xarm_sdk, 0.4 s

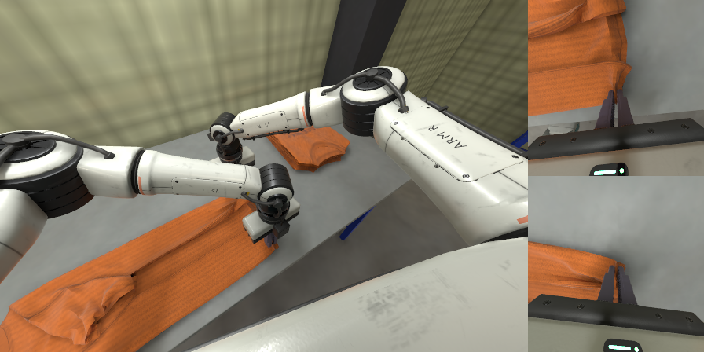R 523 -43 834, 0 0 -100, 28 -96 0, 8. L 327 -99 833, 0 0 -100, 29 -96 0, 7. Base. Head -17 49. Camera 145 -23 1338, 63 -19 -75, -30 -96 0
right.set_servo_cartesian([522.7, -43.1, 834.0, -179.9, 0.2, 16.5])
right.set_gripper_position(53)
left.set_servo_cartesian([326.8, -99.4, 832.6, 179.7, 0.0, 16.6])
left.set_gripper_position(47)
base.move(0.0, 0.0, 0.0)
head.move(-17.2, 48.7)

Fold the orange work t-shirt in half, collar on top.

right.set_servo_cartesian([522.2, -35.3, 881.8, -178.3, 0.0, 16.4])
right.set_gripper_position(40)
left.set_servo_cartesian([322.9, -90.4, 880.5, 181.3, -0.2, 16.5])
left.set_gripper_position(27)
head.move(-17.1, 48.7)
